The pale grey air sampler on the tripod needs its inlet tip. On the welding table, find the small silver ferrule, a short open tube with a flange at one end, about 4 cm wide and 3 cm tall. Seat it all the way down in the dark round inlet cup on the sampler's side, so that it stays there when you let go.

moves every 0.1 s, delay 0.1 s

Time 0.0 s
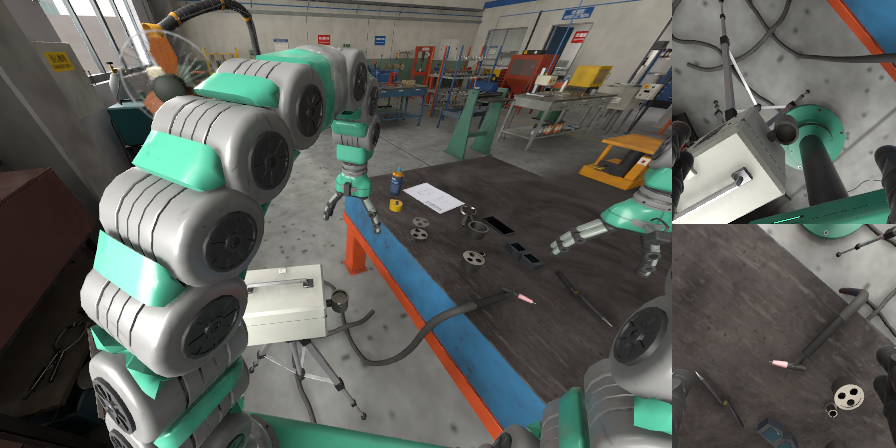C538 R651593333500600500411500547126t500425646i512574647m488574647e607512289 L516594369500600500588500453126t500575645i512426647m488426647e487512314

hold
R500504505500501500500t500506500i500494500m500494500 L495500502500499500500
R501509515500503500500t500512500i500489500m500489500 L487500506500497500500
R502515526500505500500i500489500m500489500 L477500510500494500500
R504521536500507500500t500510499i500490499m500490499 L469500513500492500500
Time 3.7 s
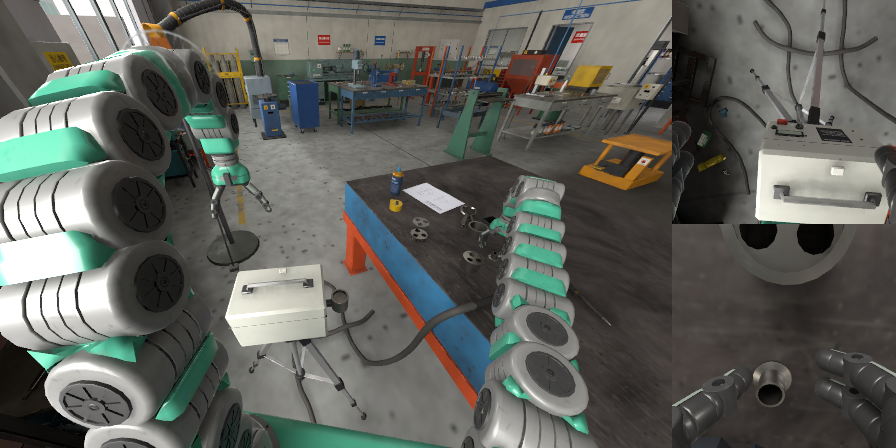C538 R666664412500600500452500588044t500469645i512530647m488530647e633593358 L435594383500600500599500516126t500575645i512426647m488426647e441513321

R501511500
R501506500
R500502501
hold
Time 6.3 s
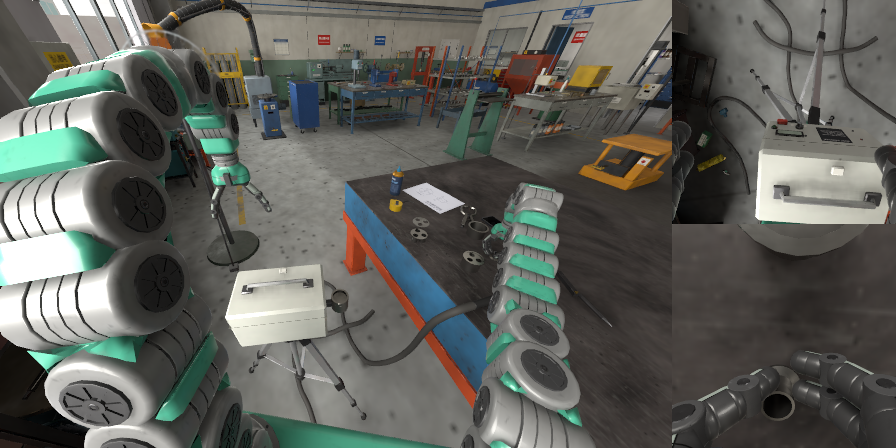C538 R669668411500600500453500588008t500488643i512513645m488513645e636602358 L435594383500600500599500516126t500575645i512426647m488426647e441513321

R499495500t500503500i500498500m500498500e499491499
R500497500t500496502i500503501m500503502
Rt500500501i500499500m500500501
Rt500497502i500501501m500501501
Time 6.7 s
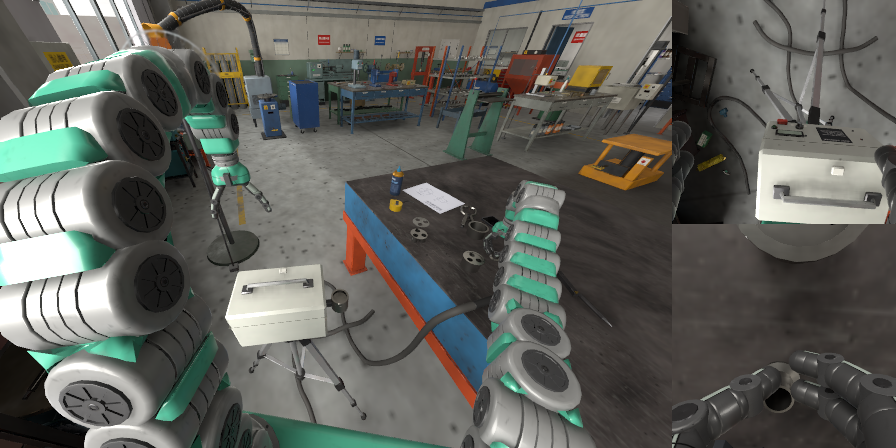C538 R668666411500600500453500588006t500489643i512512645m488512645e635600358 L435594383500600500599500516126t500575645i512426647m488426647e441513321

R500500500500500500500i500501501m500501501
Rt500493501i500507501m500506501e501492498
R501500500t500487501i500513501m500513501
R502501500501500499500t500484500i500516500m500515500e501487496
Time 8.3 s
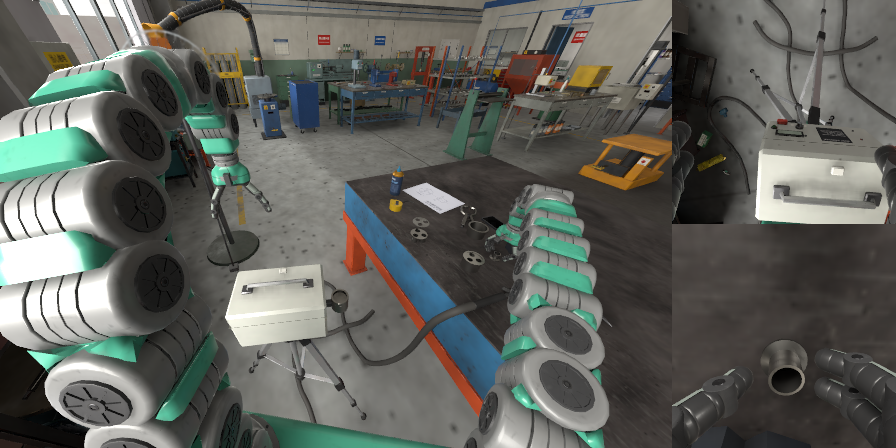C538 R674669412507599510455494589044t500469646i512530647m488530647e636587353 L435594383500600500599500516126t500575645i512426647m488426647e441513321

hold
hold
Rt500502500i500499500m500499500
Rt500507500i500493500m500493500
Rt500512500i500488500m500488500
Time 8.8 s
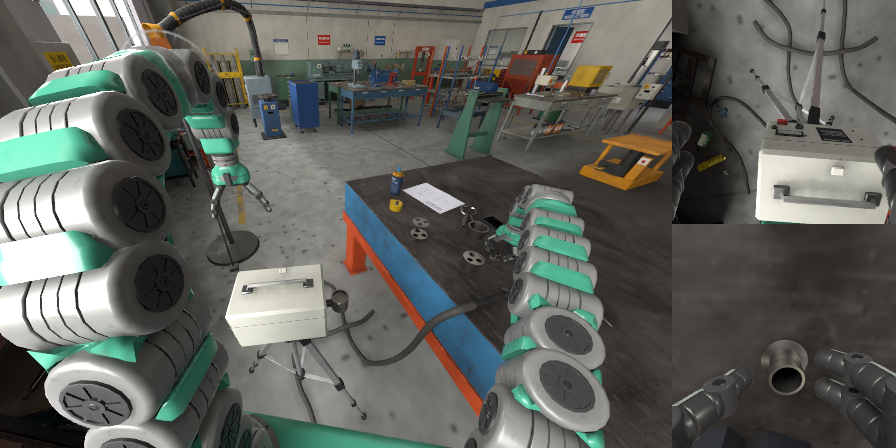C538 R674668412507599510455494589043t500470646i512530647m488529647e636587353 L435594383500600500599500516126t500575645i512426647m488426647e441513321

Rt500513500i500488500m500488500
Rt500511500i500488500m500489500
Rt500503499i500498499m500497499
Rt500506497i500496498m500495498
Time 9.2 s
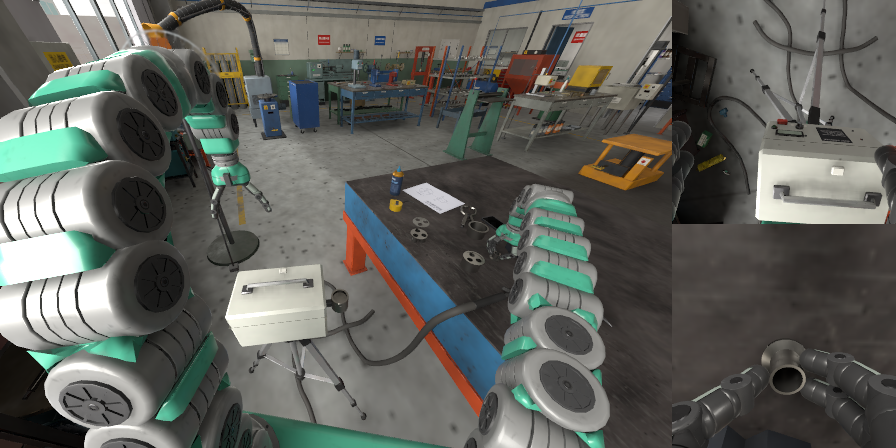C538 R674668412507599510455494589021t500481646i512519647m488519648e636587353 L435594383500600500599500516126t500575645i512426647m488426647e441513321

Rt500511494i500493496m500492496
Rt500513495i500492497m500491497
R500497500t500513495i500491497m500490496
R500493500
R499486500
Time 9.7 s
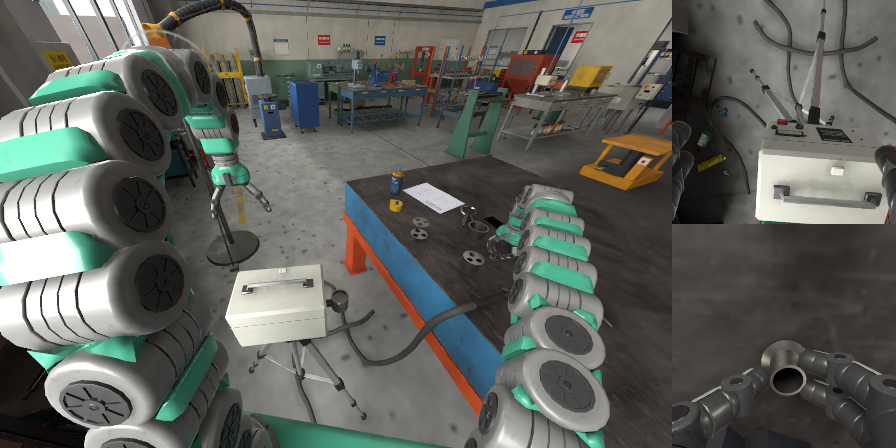C538 R674668412507599510455494589019t500482645i512518646m488518646e636586353 L435594383500600500599500516126t500575645i512426647m488426647e441513321

R498479499m500490497
R496470498
R494464497
R491465496
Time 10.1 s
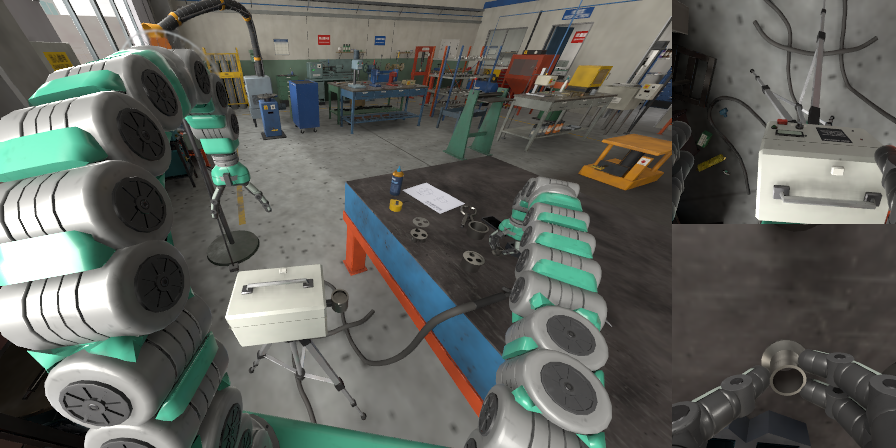C538 R673659411507599510455494589019t500482645i512518646m488518646e635581352 L435594383500600500599500516126t500575645i512426647m488426647e441513321

R489472495
R490479495
R492484496
R494492498
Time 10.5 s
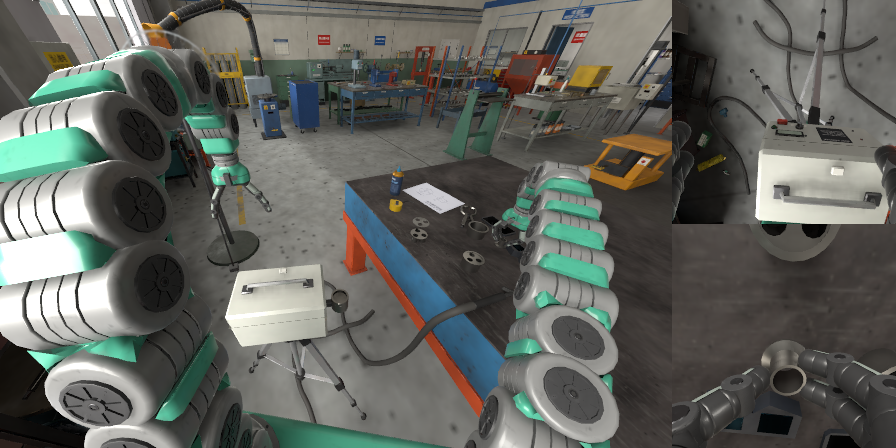C538 R669647410507599510455494589019t500482645i512518646m488518646e631570349 L435594383500600500599500516126t500575645i512426647m488426647e441513321

hold
hold
hold
R491494496499496500500
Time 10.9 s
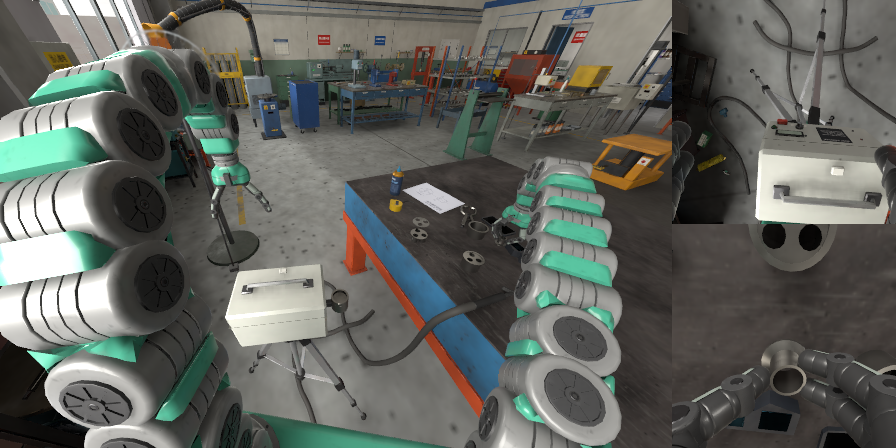C538 R668645409507599510455494589019t500482645i512518646m488518646e630569349 L435594383500600500599500516126t500575645i512426647m488426647e441513321

R480487492499491500500
R468478488498485500500
R460473486498481500500
R453472484497477500500
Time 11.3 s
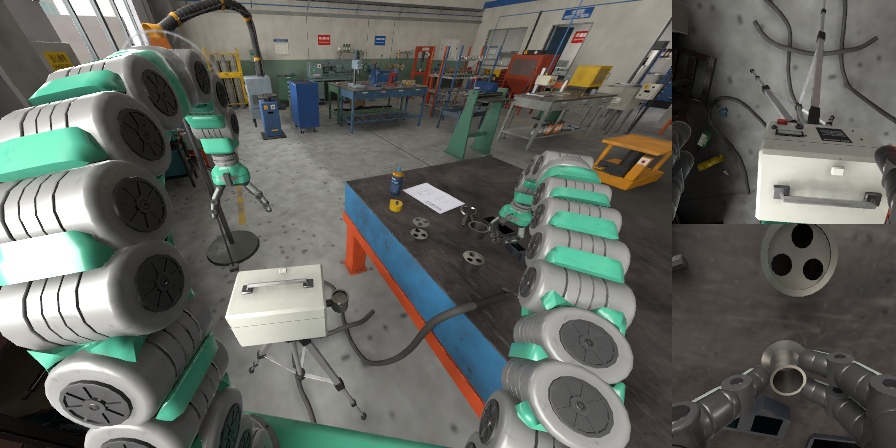C538 R660640406506599509444496583019t500482645i512518646m488518646e624560345 L435594383500600500599500516126t500575645i512426647m488426647e441513321

R450472482497475500500
R448473482497475500500
R449476482496475501500
R449480482496475501500
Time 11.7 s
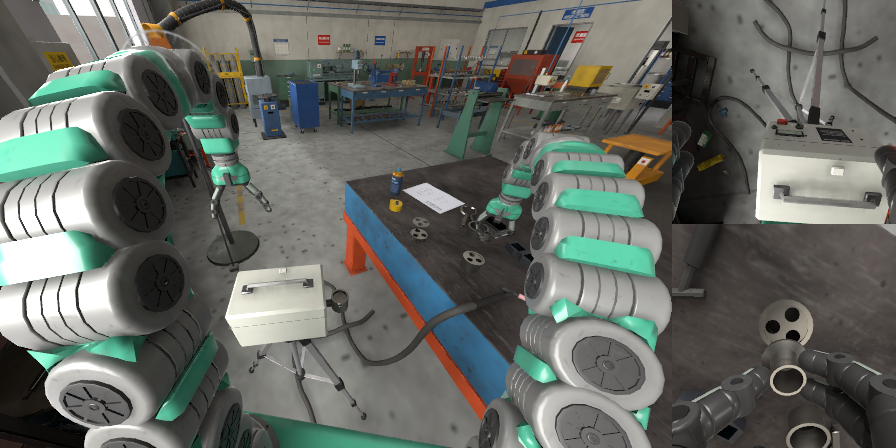C538 R639629398504600508419499559019t500482645i512518646m488518646e609543338 L435594383500600500599500516126t500575645i512426647m488426647e441513321

R450480483497474501500
R449485483497474501500
R451485483498475501500
R451489482498475502500
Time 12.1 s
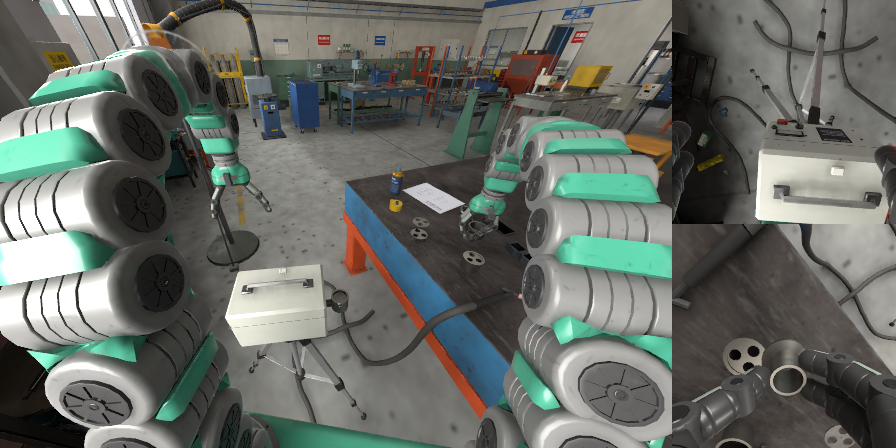C538 R618621390502600506403500526019t500482645i512518646m488518646e593532331 L435594383500600500599500516126t500575645i512426647m488426647e441513321

R451491483498475502500
R451493483498474502500
R452495483498474502500
R452496483498474502500
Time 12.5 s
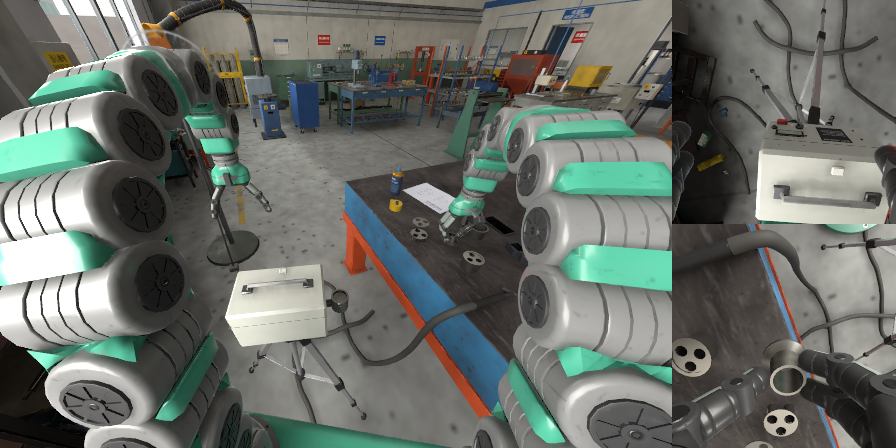C538 R597618382499600504401499489019t500482645i512518646m488518646e580526323 L435594383500600500599500516126t500575645i512426647m488426647e441513321

R452499483498475502500t500512496m500489496
R451500483498475502500
R450499483499474502500e472494487
R449500482499474502500e472495486
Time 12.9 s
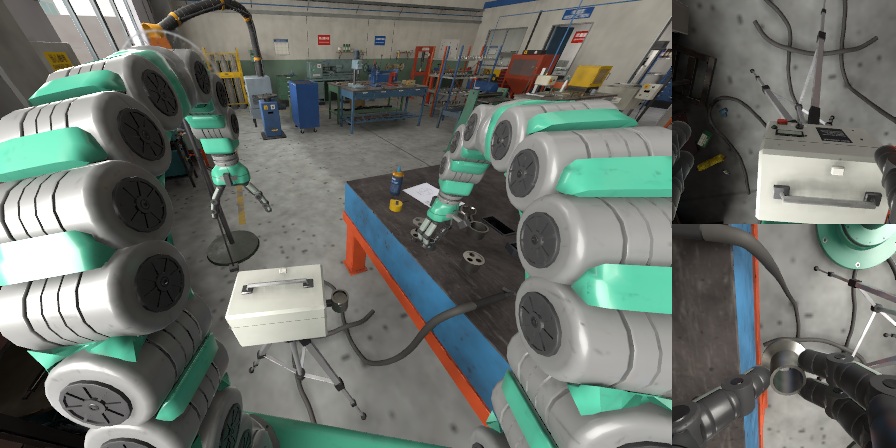C538 R577617375496600501412497454019t500482645i512518646m488518646e569522317 L435594383500600500599500516126t500575645i512426647m488426647e441513321

R448501482500475503500e474495486
R446501482500475503500
R445501481500475503500
R442502479500475503500
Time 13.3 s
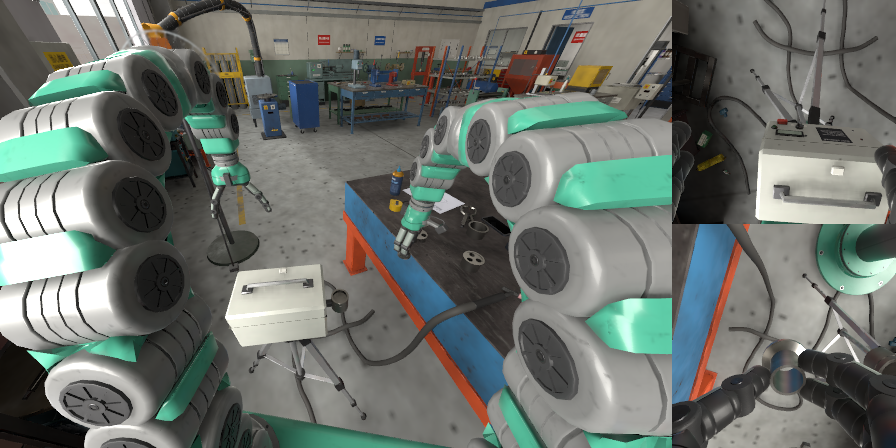C538 R554617367493600499435495424019t500482645i512518646m488518646e557520310 L435594383500600500599500516126t500575645i512426647m488426647e441513321

R441502479500475503500
R441503479500477503500
R443504479500479503500
R450504482500483503500
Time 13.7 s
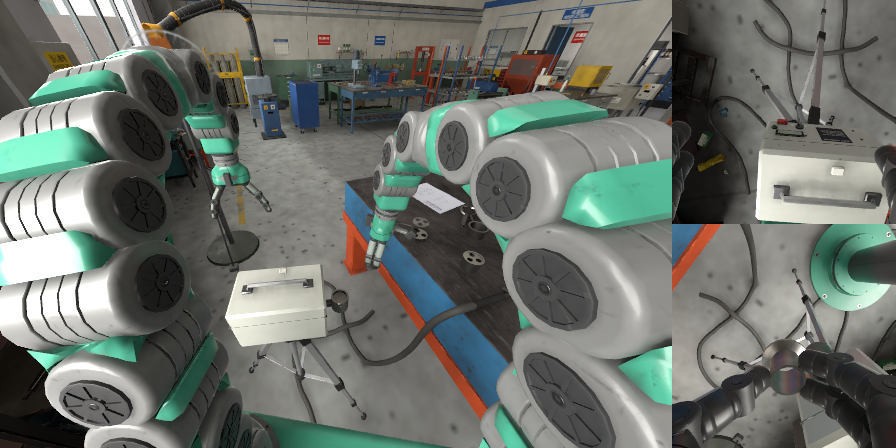C538 R530618358491600497466494406019t500482645i512518646m488518646e545519305 L435594383500600500599500516126t500575645i512426647m488426647e441513321

R460504485500487503500e479502494
R470503489500490502500e483502496
R479502493500494501500
R489501497500497501500
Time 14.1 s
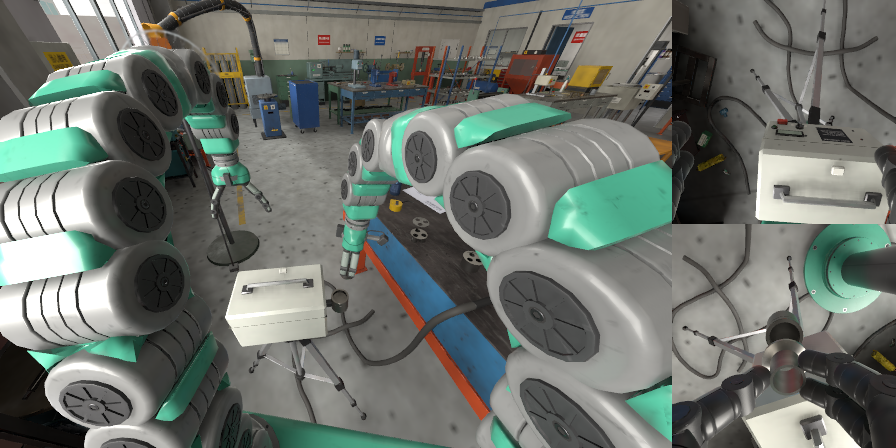C538 R512620351489599496486494401019t500482645i512518646m488518646e536519301 L435594383500600500599500516126t500575645i512426647m488426647e441513321

R497501499
hold
hold
R499507501
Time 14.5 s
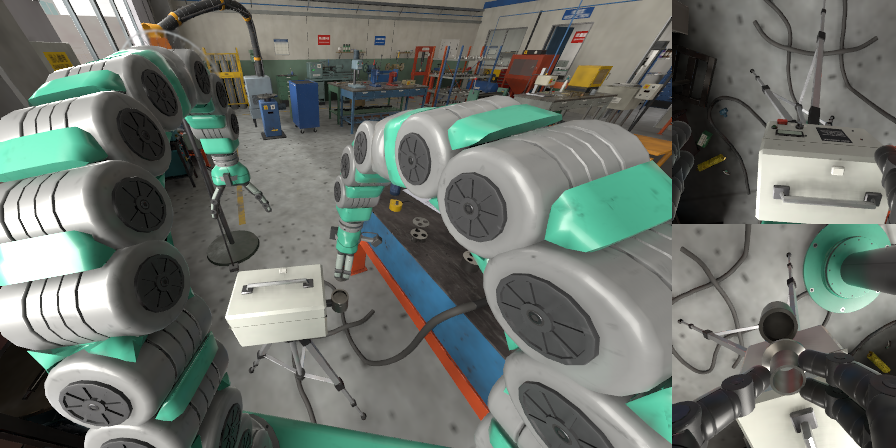C538 R509620350489599495489494401019t500482645i512518646m488518646e535520301 L435594383500600500599500516126t500575645i512426647m488426647e441513321

R498516501
R498524501
R499529501e502513514
R499530502e503514515
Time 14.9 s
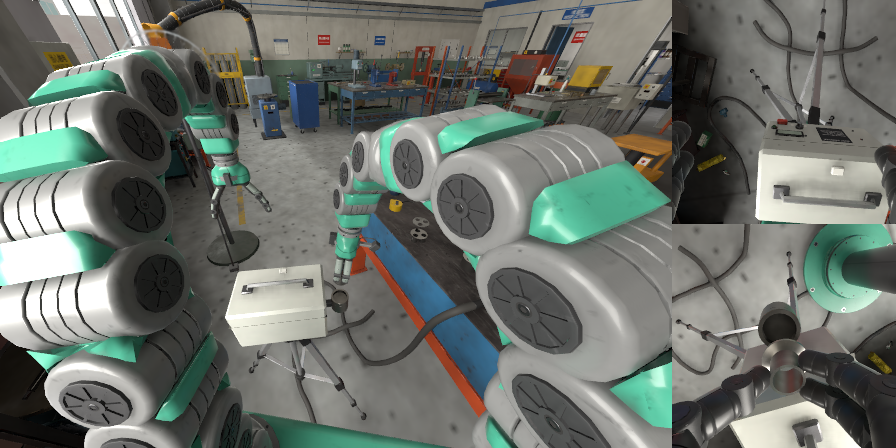C538 R509627350489599495489494401019t500482645i512518646m488518646e534522304 L435594383500600500599500516126t500575645i512426647m488426647e441513321

R498529501
R500525499
R500520500
R500513500
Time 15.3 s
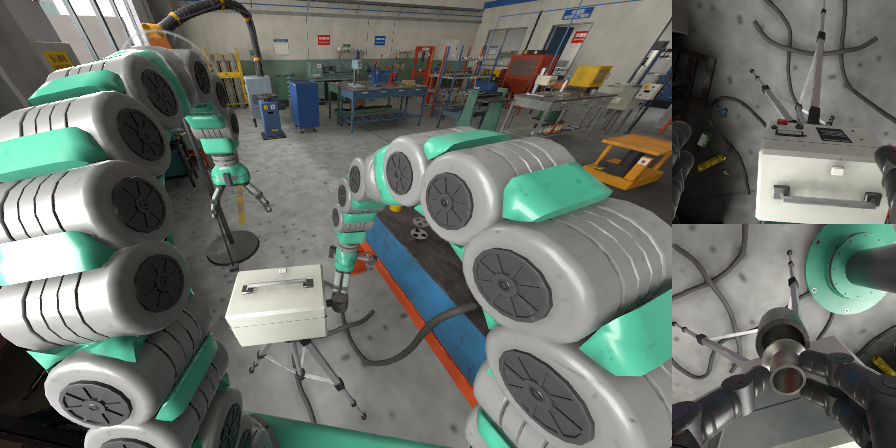C538 R508639351489599495489494401019t500482645i512518646m488518646e534528310 L435594383500600500599500516126t500575645i512426647m488426647e441513321

R500507500
R500503500
hold
hold
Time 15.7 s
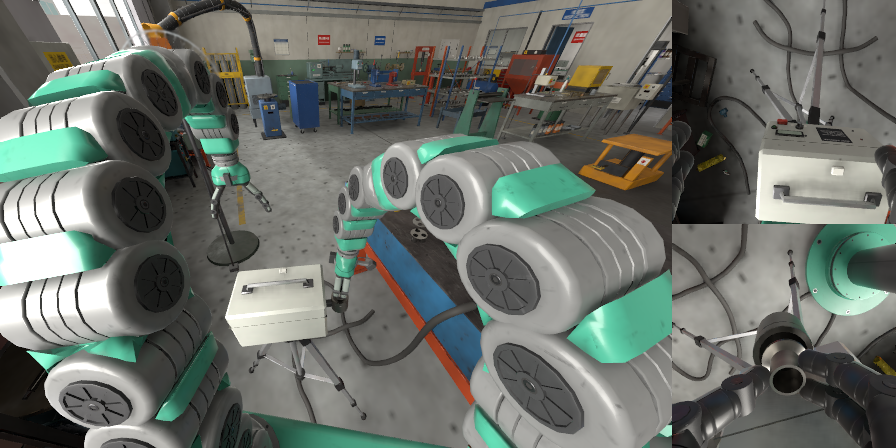C538 R508643350489599495489494401019t500482645i512518646m488518646e534530311 L435594383500600500599500516126t500575645i512426647m488426647e441513321

hold
R500500501
R500501501
R500503501
R500504500
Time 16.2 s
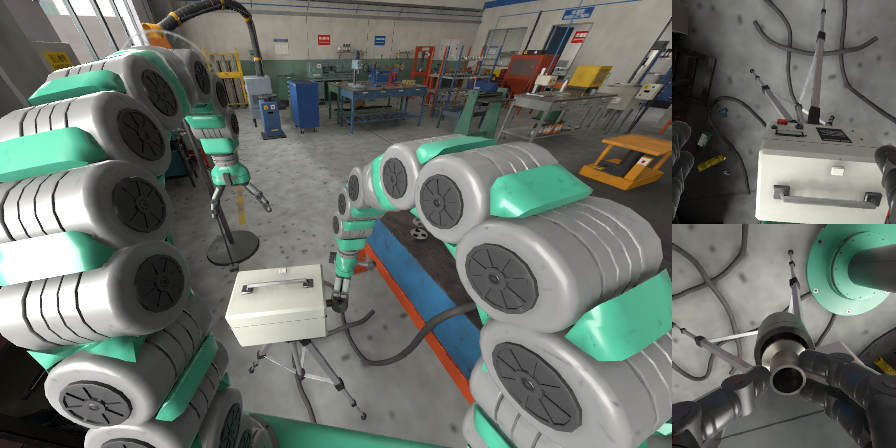C538 R508643351489599495489494401019t500482645i512518646m488518646e534531311 L435594383500600500599500516126t500575645i512426647m488426647e441513321

R500505500
R500505500
R500506499
R500506499
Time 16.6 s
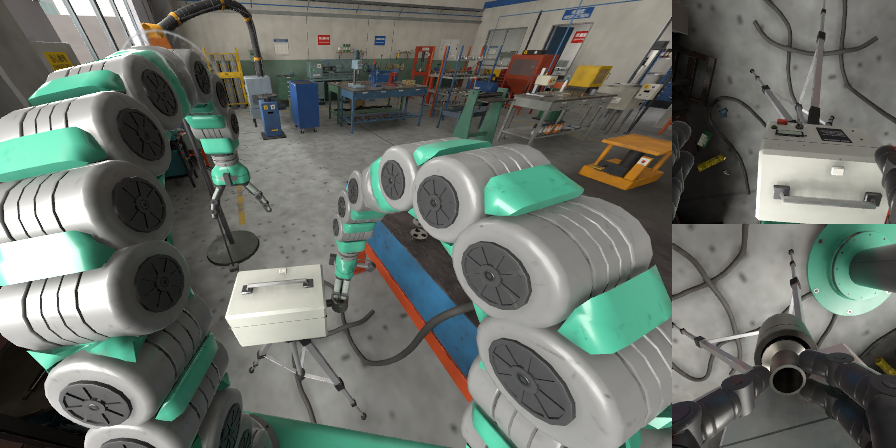C538 R508646351489599495489494401019t500482645i512518646m488518646e533532312 L435594383500600500599500516126t500575645i512426647m488426647e441513321

R500506499
R500505500
R500503500
R500502500
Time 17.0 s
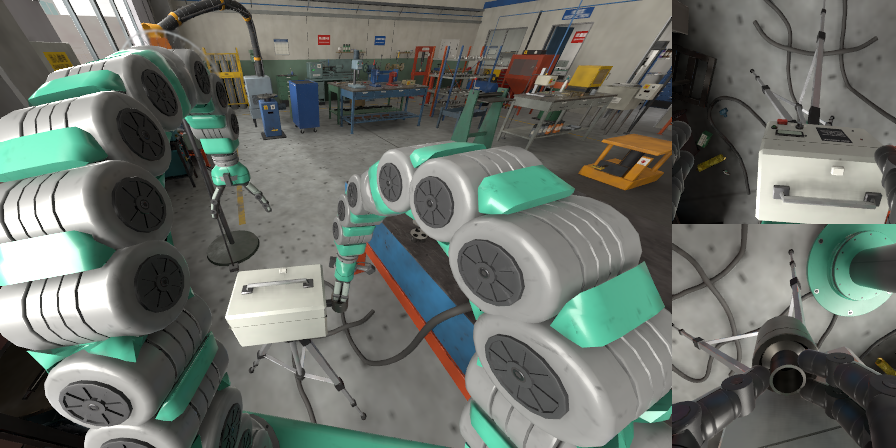C538 R508648351489599495489494401019t500482645i512518646m488518646e533533313 L435594383500600500599500516126t500575645i512426647m488426647e441513321

R500502500
R500502500
R500503500
R500500500
hold
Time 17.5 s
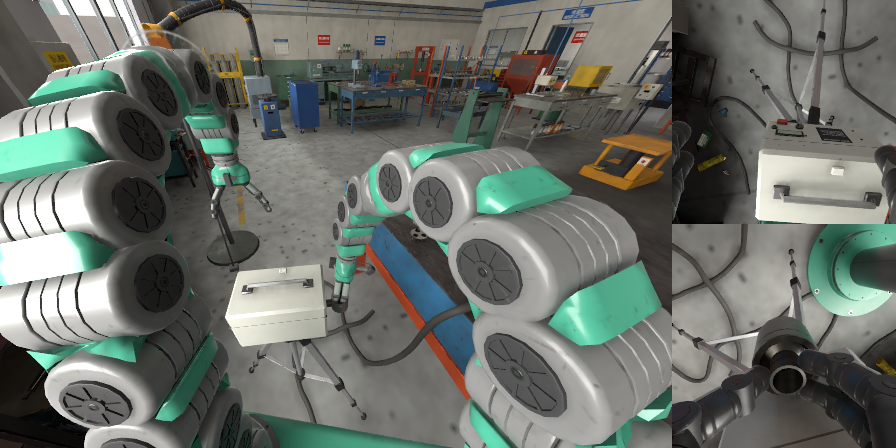C538 R508649351489599495489494401019t500482645i512518646m488518646e533534314 L435594383500600500599500516126t500575645i512426647m488426647e441513321

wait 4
Ri500493498
Rt500506498i500496499m500495498
Rt500499500i500501500m500501500
hold
Rt500498500i500502500m500501500
Rt500498500i500502500m500502500
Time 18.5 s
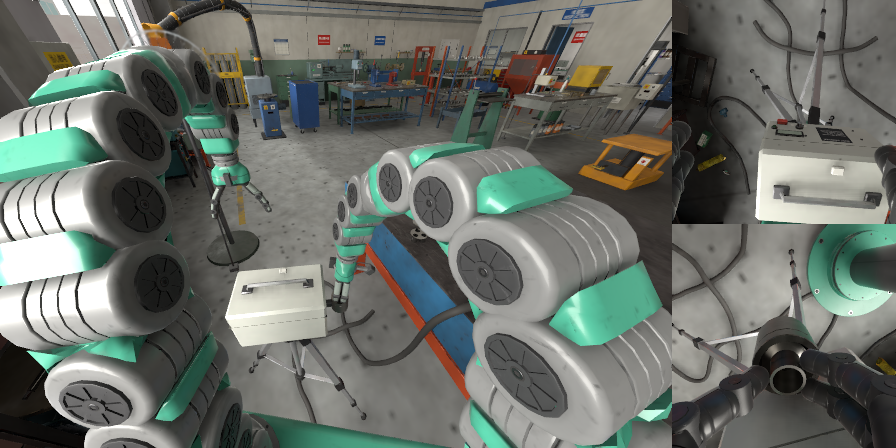C538 R508649351489599495489494401023t500480645i512520646m488520647e533533314 L435594383500600500599500516126t500575645i512426647m488426647e441513321

Rt500497500i500503500m500503500
Rt500492500i500507500m500508500
Rt500493500m500506500
hold
hold
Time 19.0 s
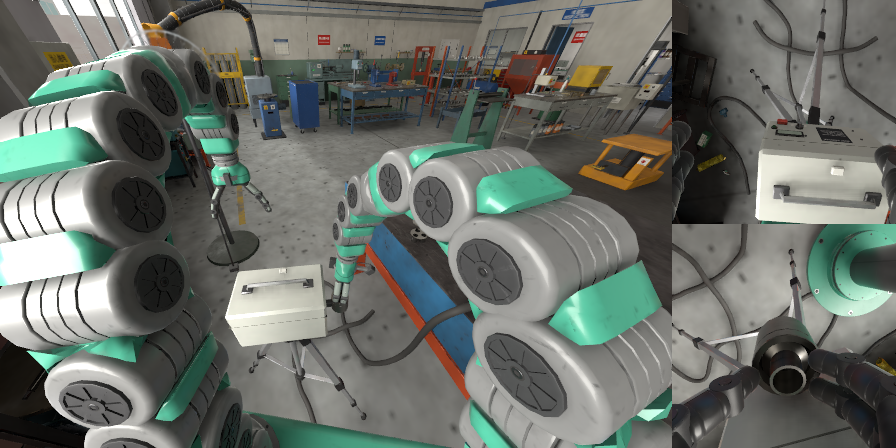C538 R508649351489599495489494401036t500473646i512526646m488526647e533533314 L435594383500600500599500516126t500575645i512426647m488426647e441513321

R500498500
R501495500
R504489500e510494498
R507483500e515490496
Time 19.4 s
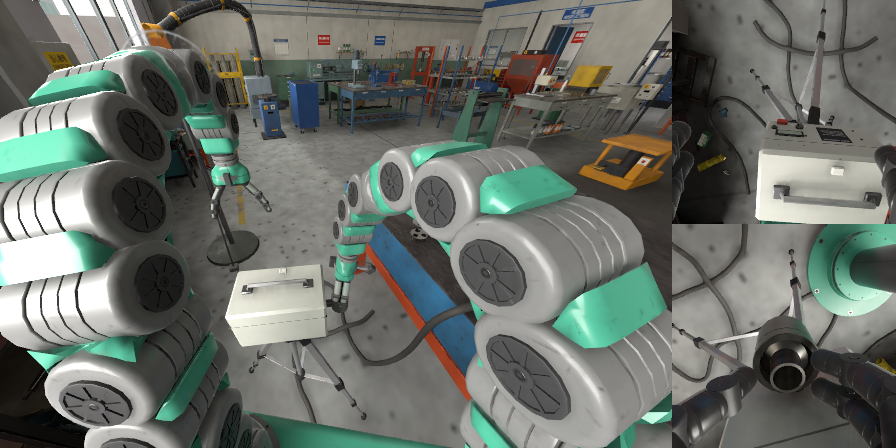C538 R509647351489599495489494401038t500472645i512527646m488527647e533533313 L435594383500600500599500516126t500575645i512426647m488426647e441513321

R513477500
R520472500
R525471501
R528473501
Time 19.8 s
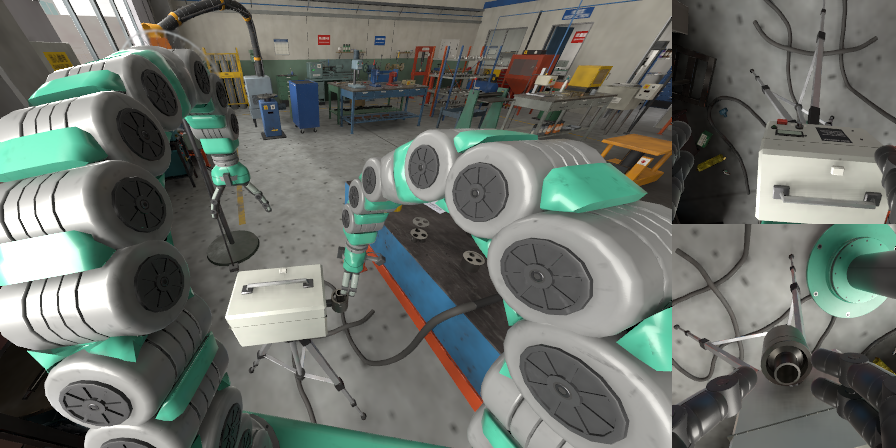C538 R515637351488599496489494401038t500472645i512527646m488527647e541527310 L435594383500600500599500516126t500575645i512426647m488426647e441513321

R527478501e528489493
R523483501e525493496
R519488500
R515492500
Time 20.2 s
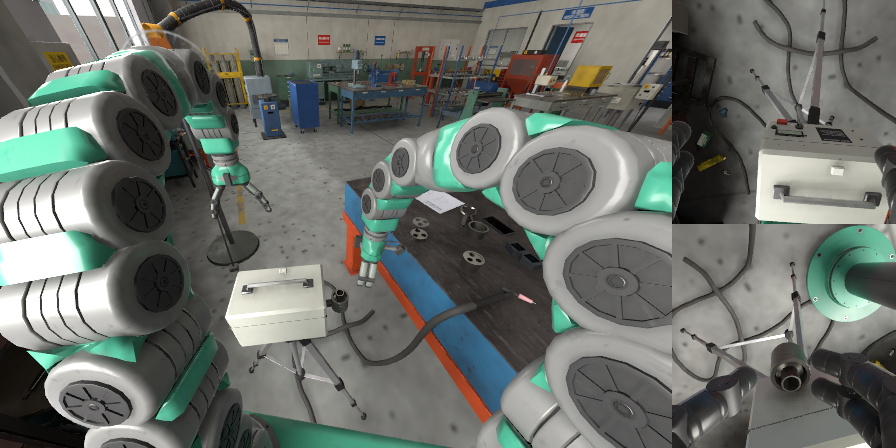C538 R526628351488599496489494401038t500472645i512527646m488527647e552523306 L435594383500600500599500516126t500575645i512426647m488426647e441513321

R508496500
R503498500
hold
hold
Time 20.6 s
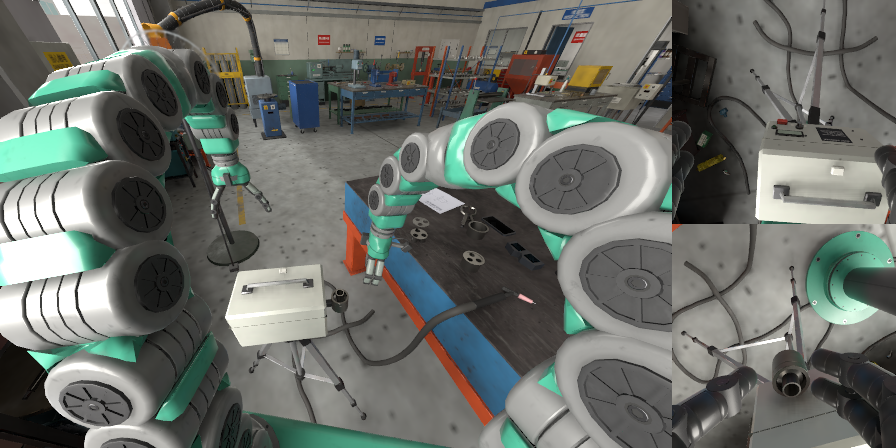C538 R529626351489599495489494401038t500472645i512527646m488527647e556521305 L435594383500600500599500516126t500575645i512426647m488426647e441513321

hold
hold
hold
hold
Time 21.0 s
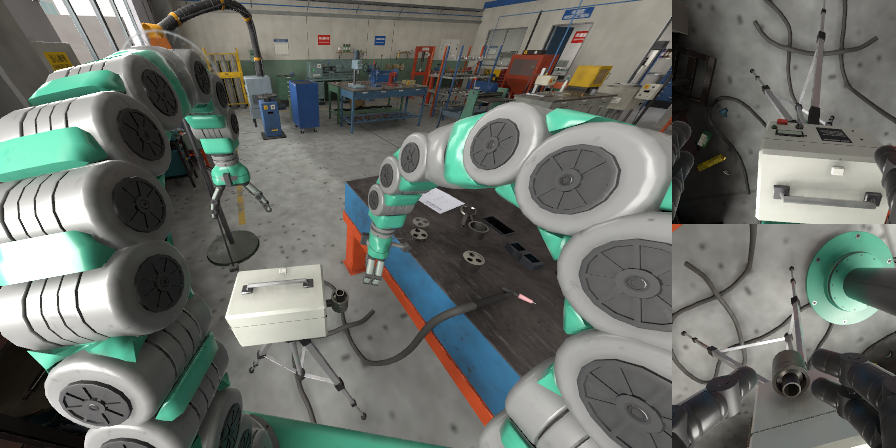C538 R529626351489599495489494401038t500472645i512527646m488527647e556521305 L435594383500600500599500516126t500575645i512426647m488426647e441513321

hold
hold
hold
hold
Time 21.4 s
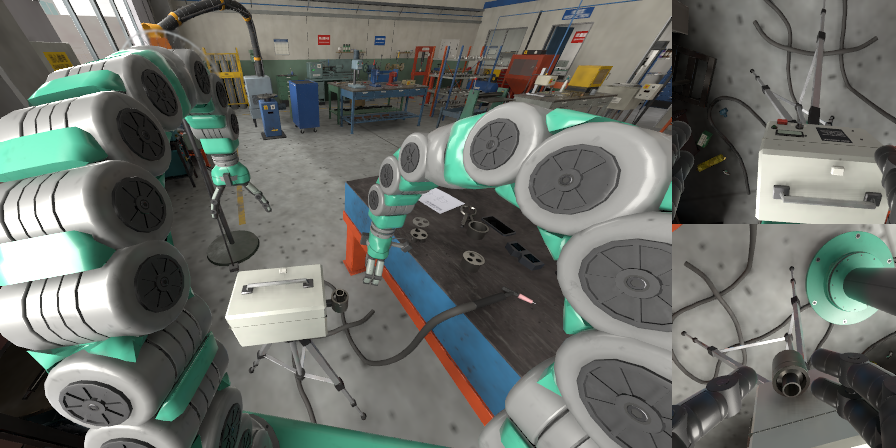C538 R529626351489599495489494401038t500472645i512527646m488527647e556521305 L435594383500600500599500516126t500575645i512426647m488426647e441513321

done
